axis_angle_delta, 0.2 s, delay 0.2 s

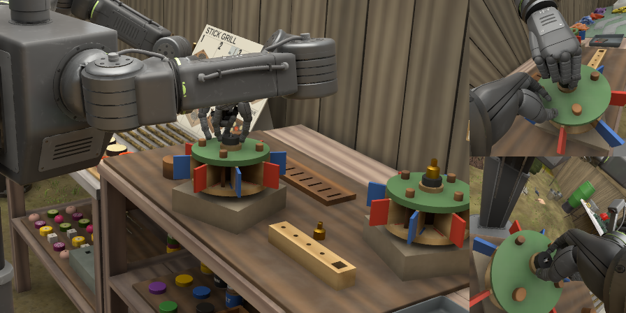R 463 -39 172, 0 0 -100, -69 73 0, 19, tips 13 18 105, 12 61 106, 6 37 62, -8 34 55, -18 33 50. L 475 20 157, -28 -31 -91, -74 67 0, 9, tips 13 -24 104, 13 -54 105, 5 -37 63, -8 -34 56, -18 -33 50. Base. Camera -557 -1137 705, 64 68 -36, 74 -68 3

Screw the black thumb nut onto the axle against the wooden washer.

right position: 0.0 0.0 -0.1; rotation: -0.01 -0.01 -1.00 43.9; gripper: 0.1; thumb: 0.2 2.0 -0.6; index: 0.3 -2.3 -0.7; middle: 0.0 0.0 -0.4; ring: 0.0 0.1 -0.3; little: 0.1 0.1 -0.3
left position: 0.0 0.0 -0.1; rotation: 0.65 0.73 -0.22 0.1; gripper: 1.0; thumb: 0.0 0.1 0.0; index: 0.0 -0.1 0.0; middle: 0.0 0.0 -0.1; ring: 0.0 0.0 0.0; little: 0.0 0.0 0.0
base: 0.0 0.0 0.0
